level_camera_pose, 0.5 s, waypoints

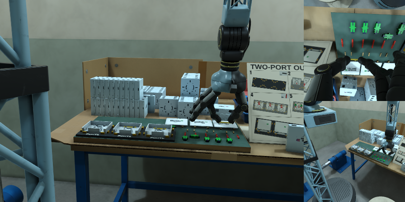R 261 257 931, 2 99 16, -99 0 14, 21, tips 0 -24 176, 30 113 166, 0 21 178, -30 113 166. Base. Camera 339, 0 21 98, 100 -1 0
R565564483502599516401500514021t500500500i500500500m500500500r500500500 B500500500

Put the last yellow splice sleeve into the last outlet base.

R517564486503598519401500514006t500502499i500500499m500496499
